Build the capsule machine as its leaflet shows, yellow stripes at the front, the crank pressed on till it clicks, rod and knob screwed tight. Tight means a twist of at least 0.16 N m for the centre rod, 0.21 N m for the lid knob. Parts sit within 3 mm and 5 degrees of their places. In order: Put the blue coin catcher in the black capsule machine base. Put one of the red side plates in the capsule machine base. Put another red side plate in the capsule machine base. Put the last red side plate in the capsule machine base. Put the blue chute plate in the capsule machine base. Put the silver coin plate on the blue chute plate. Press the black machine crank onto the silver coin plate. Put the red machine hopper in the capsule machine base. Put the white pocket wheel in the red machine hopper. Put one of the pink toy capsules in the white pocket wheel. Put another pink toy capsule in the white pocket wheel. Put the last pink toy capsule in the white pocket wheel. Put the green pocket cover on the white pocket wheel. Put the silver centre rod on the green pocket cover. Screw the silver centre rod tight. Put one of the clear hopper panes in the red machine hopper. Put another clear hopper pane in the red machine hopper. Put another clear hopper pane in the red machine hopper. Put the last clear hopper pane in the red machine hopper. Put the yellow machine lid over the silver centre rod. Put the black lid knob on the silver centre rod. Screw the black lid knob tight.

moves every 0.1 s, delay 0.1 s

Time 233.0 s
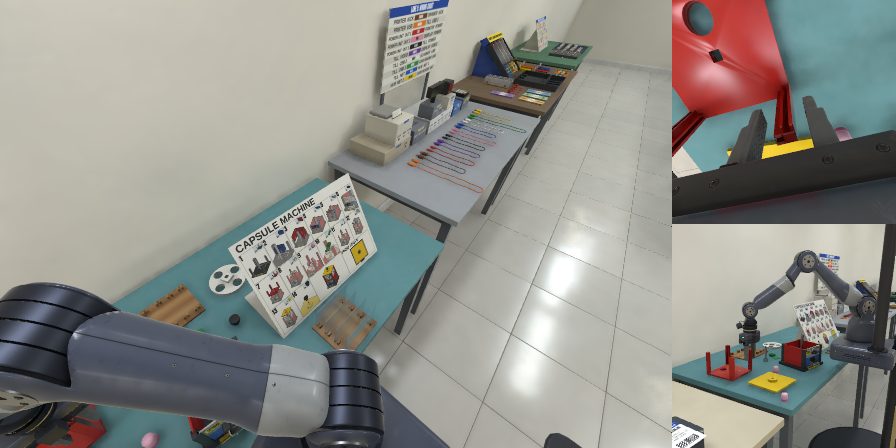C543 R360680282500600500564500577042e425566281

hold
R501499500500500500500
hold
hold
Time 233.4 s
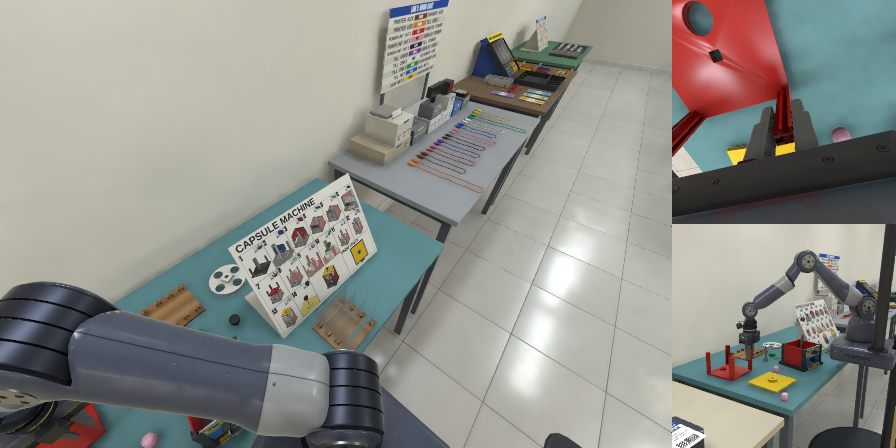C543 R360680282500600500564500577018e425566281

hold
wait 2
R501491500
R502483501500498500500
R505477503500491501500
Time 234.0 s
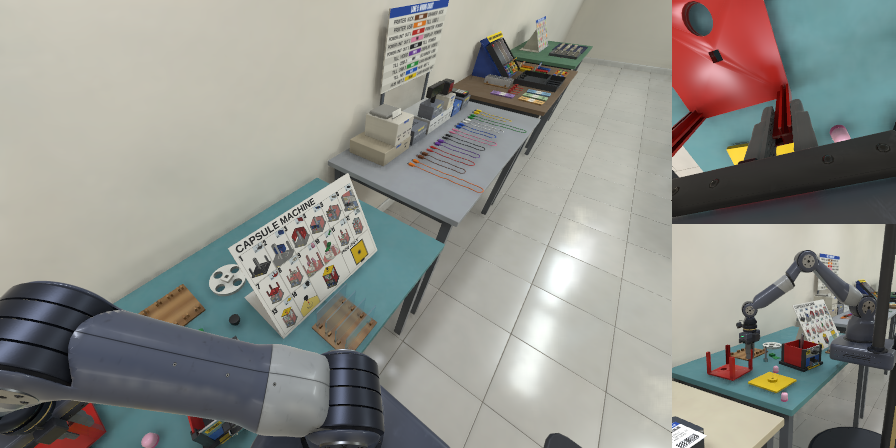C543 R360678282501600500564499577017e425565281

R511474505500482502500
R517470508500471502500
R522467511500462501500
R525466513500458501500
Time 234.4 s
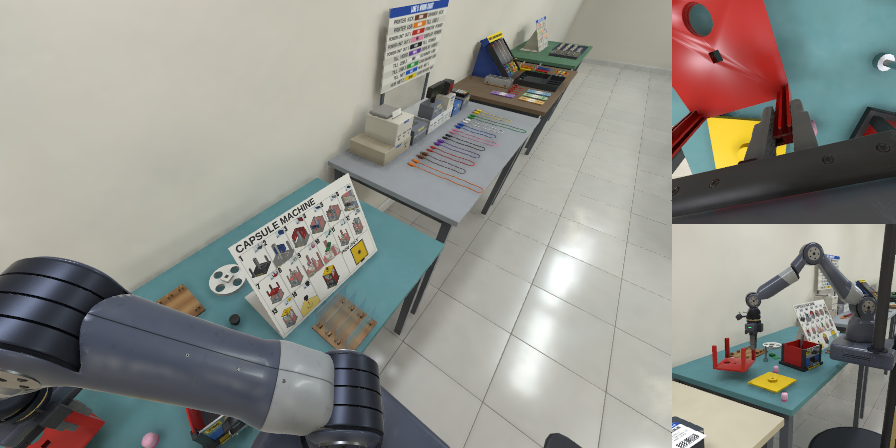C543 R366667285500600500533500594017e431557282

R526465514500456501500
R526465513500455501500
R526465513500455501500
R526466513500456501500
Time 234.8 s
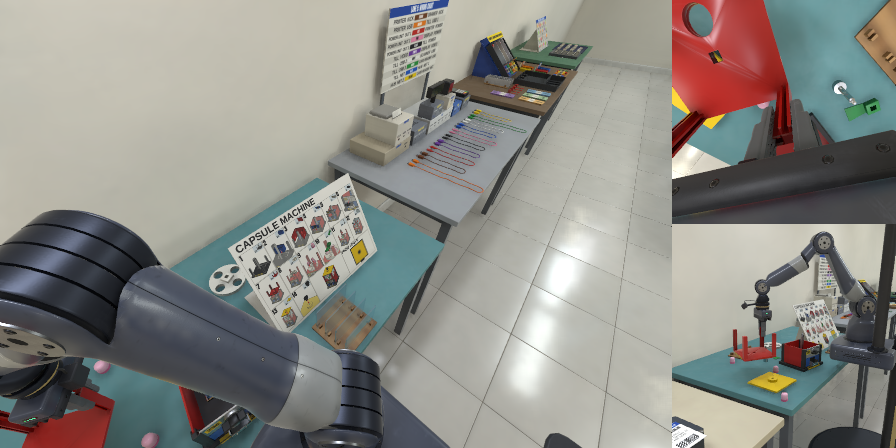C543 R376654290500600500474500596017e444545284

R526465513499455501500
R526466513499456500500
R526466513499456500500
R525468513499457500500
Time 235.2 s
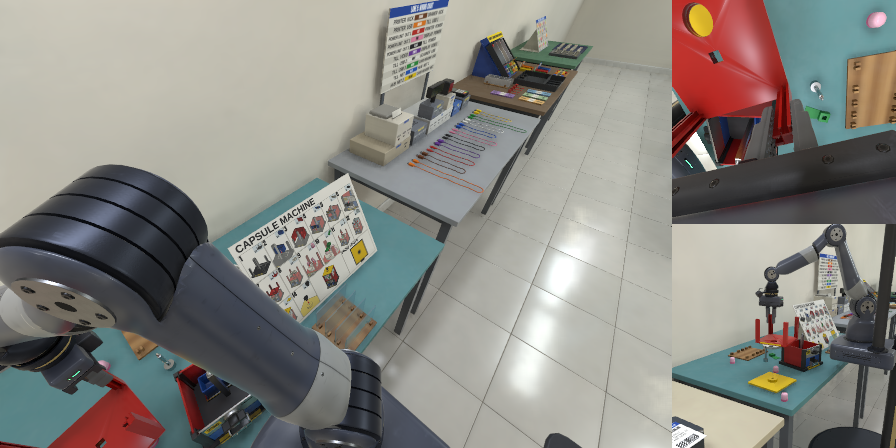C543 R388638296500600501414500550017e458535285

R526470513499457500500
R526481512499457500500
R525492512499457500500
R523503511499462499500
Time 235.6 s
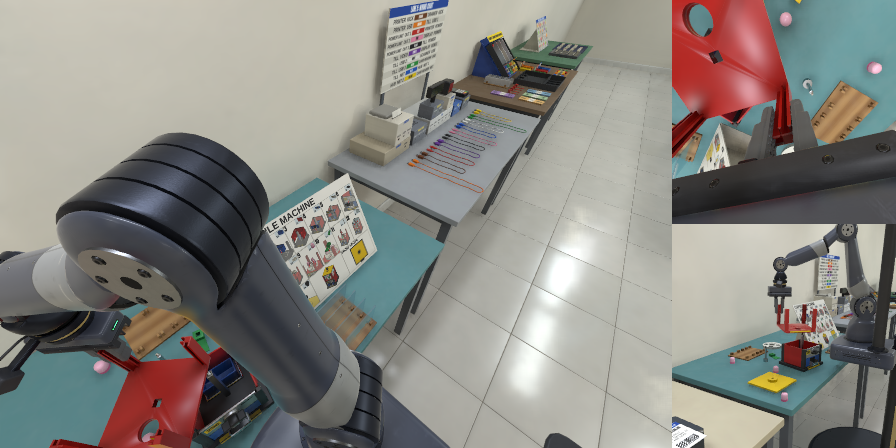C543 R399628301499600501401499484017e472529286

R519508509499469499500
R514509507499477499500
R510507505499485498500
R506503502500493498500
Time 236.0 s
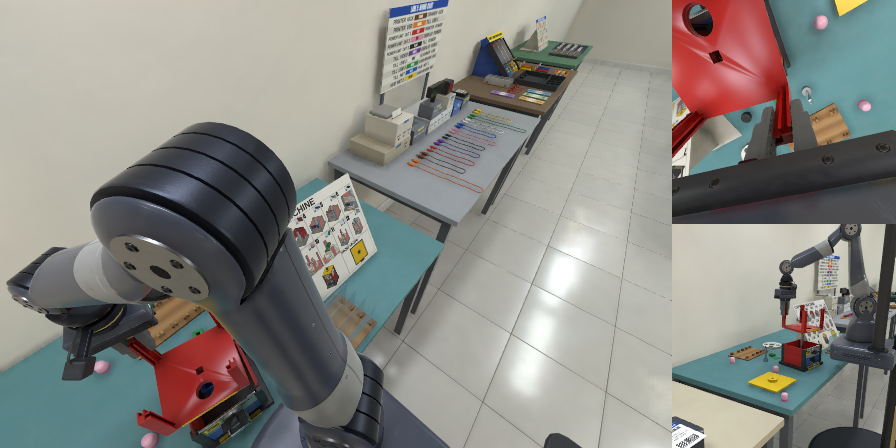C543 R406632305498600500417499444017e477528286

R502500500500498499500
hold
R501499500499500498500
hold
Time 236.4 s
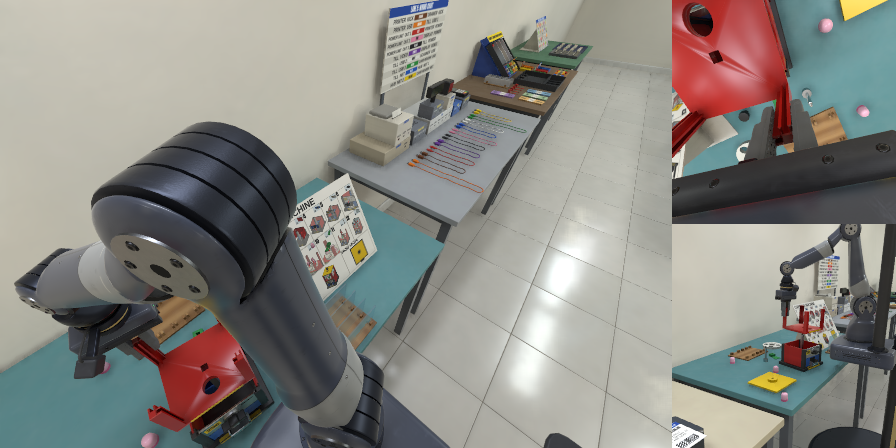C543 R406633305498600500419499441017e477528286

R502498501500500498500
hold
R501498500
hold
R501501500
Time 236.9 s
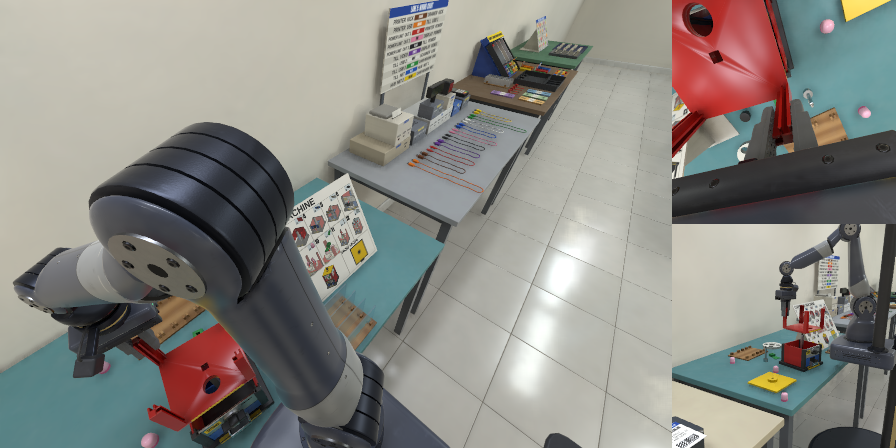C543 R406633305499600500419500441017e476528286

R500503500500501499500
R500504500
R500504500499501498500
R500504500
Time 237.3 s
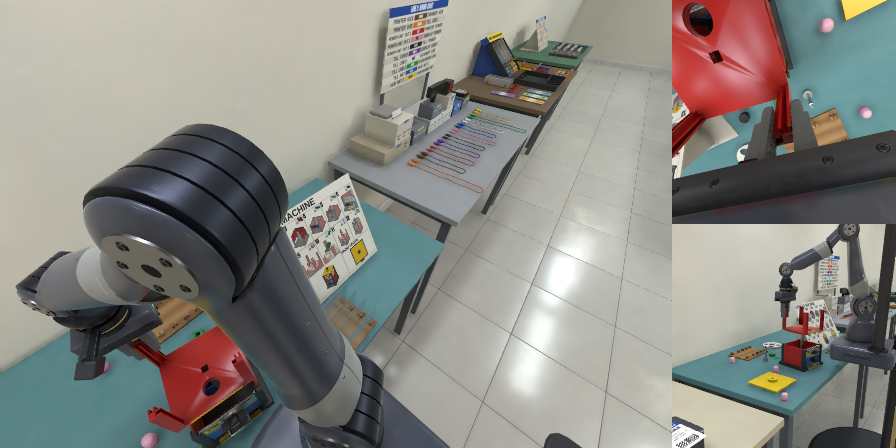C543 R406635305499600500419500442017e475528287

R501504500
R502504500
R502504500
R501504500
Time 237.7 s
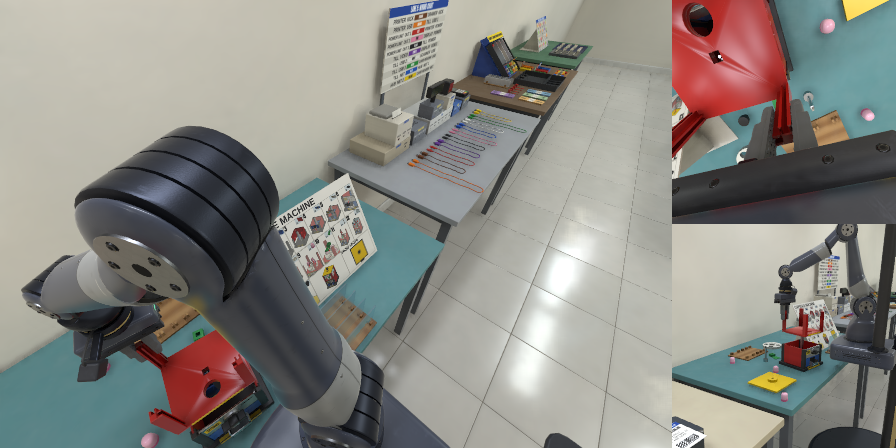C543 R406637305500600500418500442017e473529287

R501504500
R501503500
R502503501
R502504501
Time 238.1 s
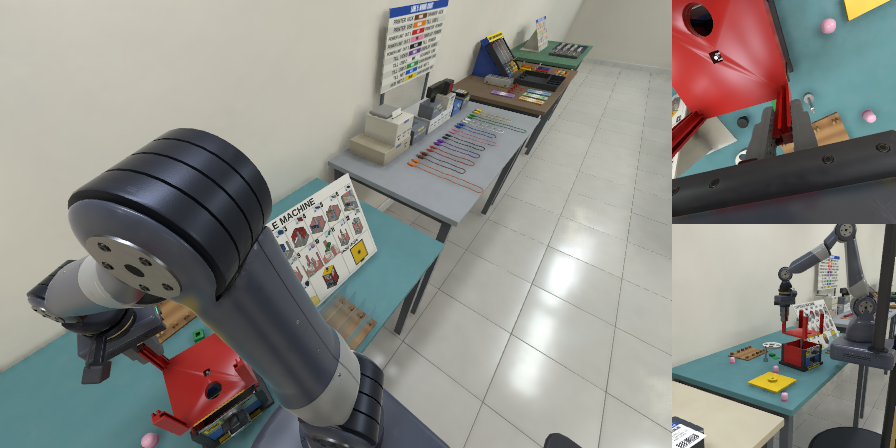C543 R406639305500600500418500442017e472530288

R501504500
R501504500
R501504500
R501504500
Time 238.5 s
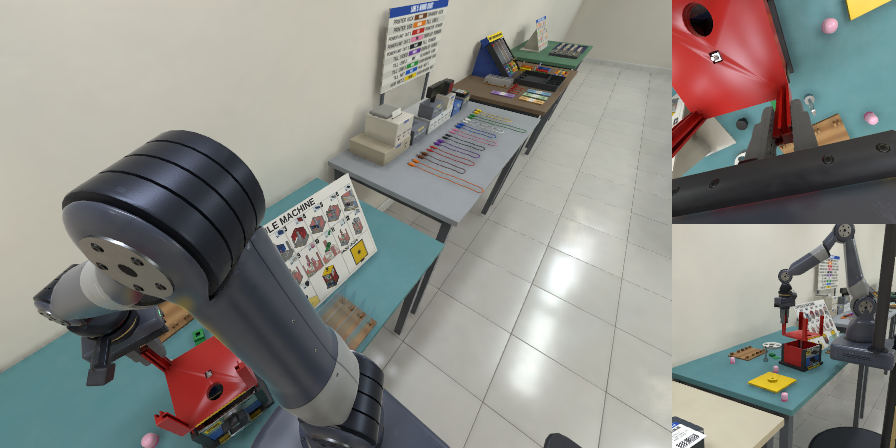C543 R406642305500600500418500442017e470530288

R502503500
R502503500
R502504500
R501504500
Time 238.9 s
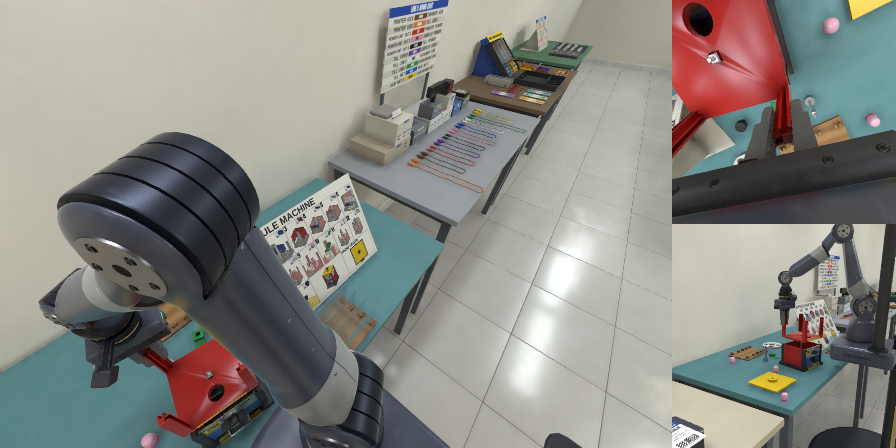C543 R406644305500600500418500442017e469531288

R501504500
R501504500
R502504500
R502504500
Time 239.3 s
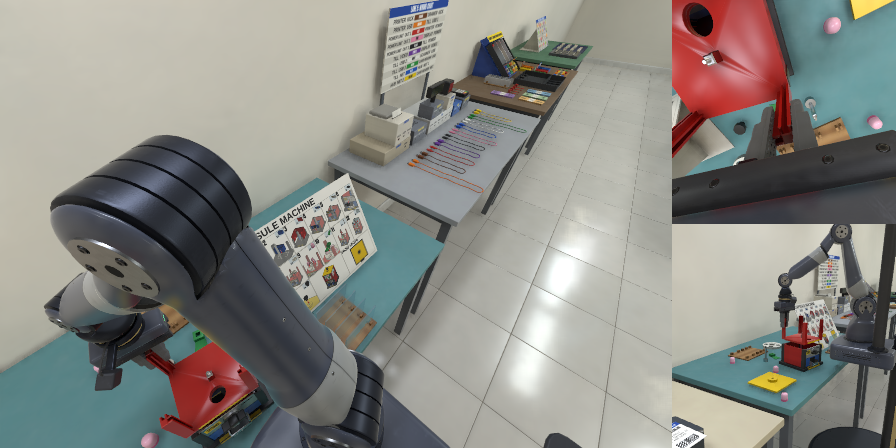C543 R406647305500600500418500442017e467531289

R501504501
R501503501
R501503500
R502504500
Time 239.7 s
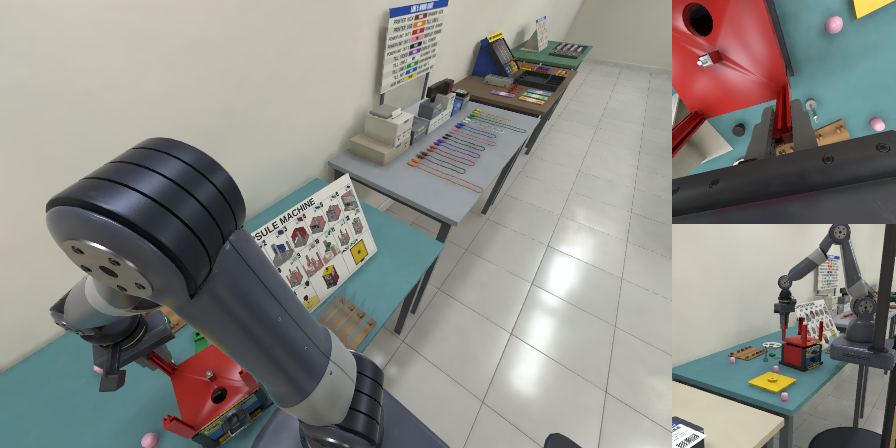C543 R406649305500600500418500442017e465532289

R502504500
R501504500
R501504500
R502504500
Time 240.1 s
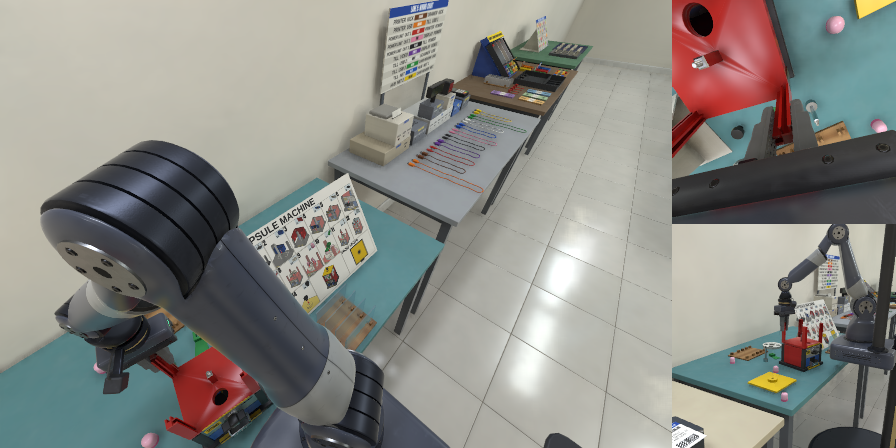C543 R406652305500600500418500442017e464533290

R502502500
hold
hold
R501501500500500500514
R501501500500500500511
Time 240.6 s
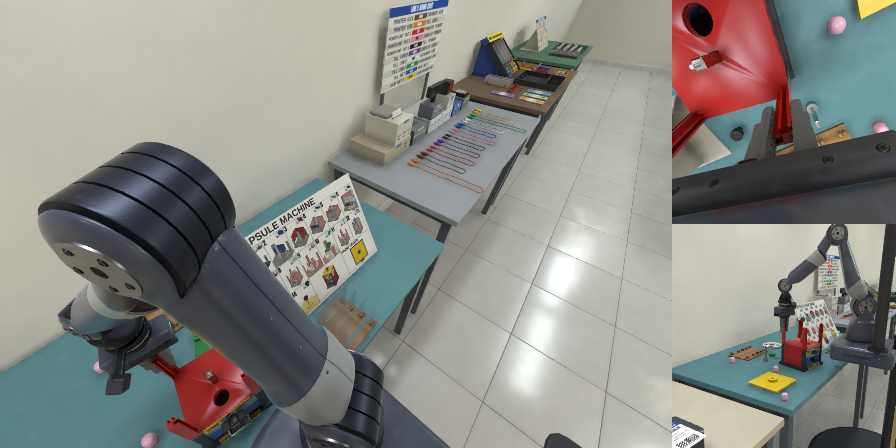C543 R406653305500600500418500442017e463533290

hold
hold
R501493500
R501483500
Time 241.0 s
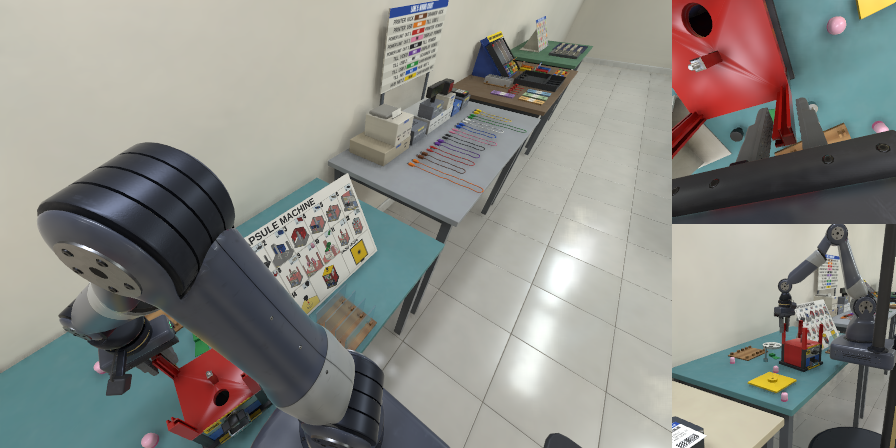C543 R406653305500600500418500442028e463533290

R501473501
R501465503
R501468513500504500500
R501479528500510500500
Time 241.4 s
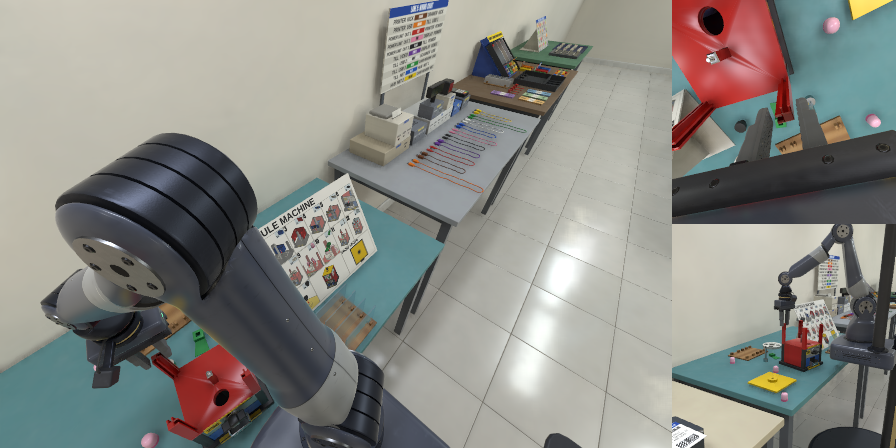C543 R406645305500600500419500442028e469530288

R500496541500514500500
R499513545500516500500
R499524547500517500528
R499527546501516500500
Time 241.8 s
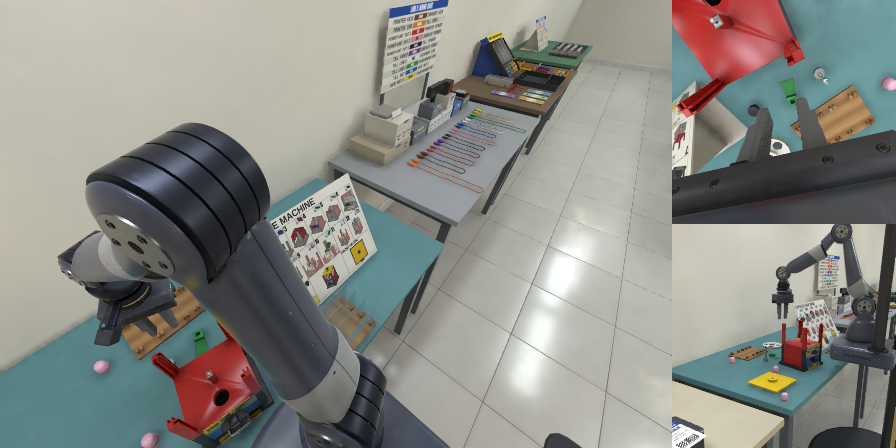C543 R405640321500600499409499459028e469531294

R499527546501516500500
R500527546501516500500
R500528547501516500500
R499528546500516500500
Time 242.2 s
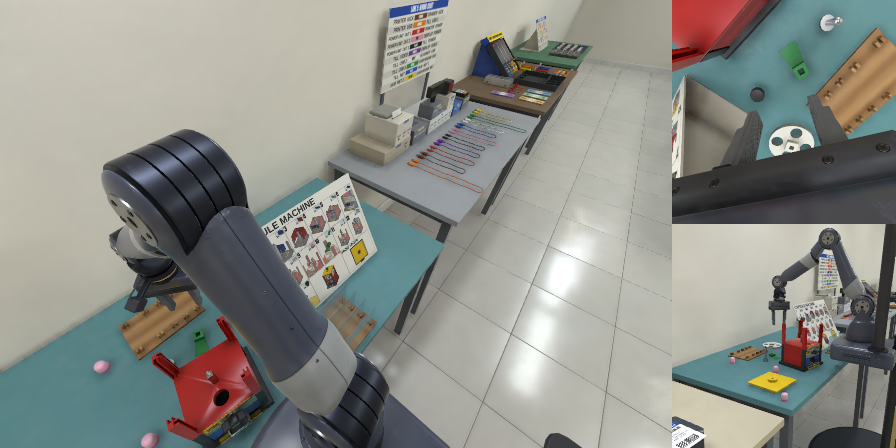C543 R405652342500600500402500483056e460539306

R499527546500516501500
R499527546501516501500
R499526545501516500500
R499527545501516500500
